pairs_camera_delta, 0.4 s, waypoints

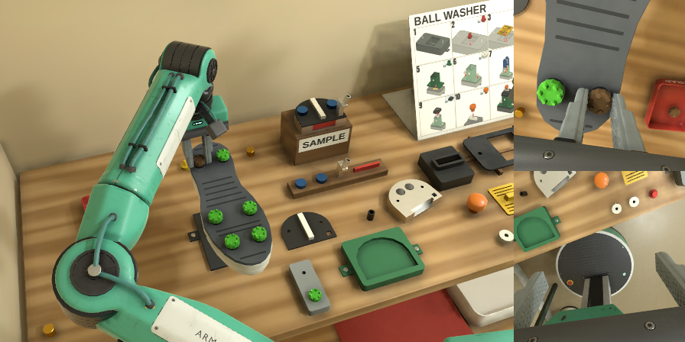R 466 -125 864, 0 69 72, 99 -9 9, 110. L -110 -25 1028, 0 69 73, -94 25 -24, 23. Base. Camera 934, 0 -69 -72

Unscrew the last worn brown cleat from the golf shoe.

R: position x=+0 y=+0 z=+0 rotation rx=+0.1 ry=+0.0 rz=+0.1 | L: position x=+1 y=+1 z=-2 rotation rx=+0.0 ry=-33.0 rz=-35.7 grip=-23 | base forward=+0 left=+0 turn_left=+0.0
